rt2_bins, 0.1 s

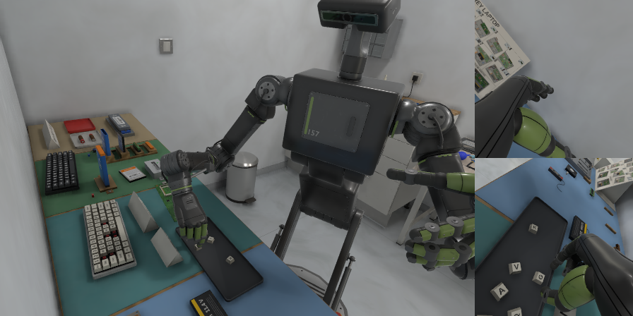R 413 -230 43, 2 1 -100, 40 91 2, 18, tips 15 24 124, 15 70 126, 6 44 74, -9 40 66, -21 39 59. L 524 201 433, 33 -93 -17, -92 -35 14, 96, tips 15 12 123, 21 -106 124, 4 -106 125, -13 -107 122, -28 -104 102. Base. Camera 895 165 633, -77 -45 -46, -54 84 8

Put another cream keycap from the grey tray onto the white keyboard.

0 128 128 127 128 128 130 208 128 128 128 128 128 128 128 128 128 128 128 128 128 128 128 128 128 128 128 128 128 0 128 128 128 128 128 128 128 128 128 128 128 128 128 128 128 128 128 128
